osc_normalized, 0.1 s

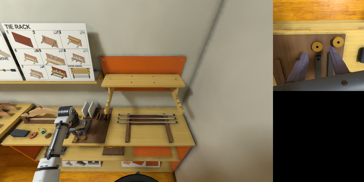R 625 370 63, 0 0 -100, -21 98 0, 45. Base. Head 0 39. Camera 255 0 731, 78 0 -63, 0 -100 0

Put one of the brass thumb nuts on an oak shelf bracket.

[0.002, -0.005, -0.068, -0.001, 0.000, 0.034, 0.18, 0.000, 0.000, 0.000, 0.000, 0.000]
